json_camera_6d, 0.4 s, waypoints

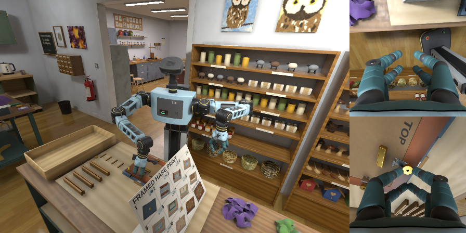R -213 336 971, -24 87 43, -10 41 -90, 14, tips 18 -15 130, 19 15 130, -19 6 127, -19 -6 127. L 254 195 966, -4 90 42, -82 -27 51, 21, tips 18 19 131, 19 -19 131, -19 -19 131, -19 19 131. Base. Camera 787, 4 -91 -42
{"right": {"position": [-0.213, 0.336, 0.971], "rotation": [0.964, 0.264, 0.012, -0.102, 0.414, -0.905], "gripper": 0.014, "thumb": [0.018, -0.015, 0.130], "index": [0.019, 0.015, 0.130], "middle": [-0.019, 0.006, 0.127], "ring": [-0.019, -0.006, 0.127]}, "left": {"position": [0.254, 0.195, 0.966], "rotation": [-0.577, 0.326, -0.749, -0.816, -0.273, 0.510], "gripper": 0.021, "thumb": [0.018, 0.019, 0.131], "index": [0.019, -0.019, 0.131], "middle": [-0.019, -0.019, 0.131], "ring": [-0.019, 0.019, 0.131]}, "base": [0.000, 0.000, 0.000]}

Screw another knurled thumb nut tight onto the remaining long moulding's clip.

{"right": {"position": [-0.201, 0.331, 0.984], "rotation": [0.327, 0.589, -0.739, -0.938, 0.110, -0.327], "gripper": 0.000, "thumb": [0.018, -0.003, 0.124], "index": [0.019, -0.005, 0.122], "middle": [-0.019, -0.004, 0.123], "ring": [-0.019, 0.005, 0.122]}, "left": {"position": [0.254, 0.195, 0.966], "rotation": [-0.577, 0.326, -0.749, -0.816, -0.273, 0.510], "gripper": 0.021, "thumb": [0.018, 0.019, 0.131], "index": [0.019, -0.019, 0.131], "middle": [-0.019, -0.019, 0.131], "ring": [-0.019, 0.019, 0.131]}, "base": [0.000, 0.000, 0.000]}
